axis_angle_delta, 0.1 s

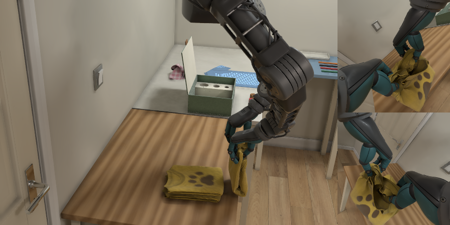R -134 -26 181, 7 3 -100, 94 33 8, 0, tips 19 44 122, 18 61 126, 5 58 126, -13 52 122. L -134 81 181, 7 -4 -100, -91 41 -8, 0, tips 21 -44 122, 22 -60 126, 5 -53 124, -12 -51 122. Base. Camera 74 1349 965, 3 -90 -44, -100 -4 2

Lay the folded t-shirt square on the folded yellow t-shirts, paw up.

right position: 0.7 0.1 -1.5; thumb: 0.2 2.9 -1.6; index: 0.2 -2.5 -1.1; middle: 0.0 -1.2 -0.6; ring: 0.0 0.0 -0.1
left position: 0.6 -0.1 -1.4; rotation: 0.61 0.36 0.71 0.7; thumb: 0.0 -3.1 -1.8; index: -0.2 2.6 -1.2; middle: 0.0 0.8 -0.4; ring: 0.0 0.0 0.0
base: 0.0 0.0 0.0
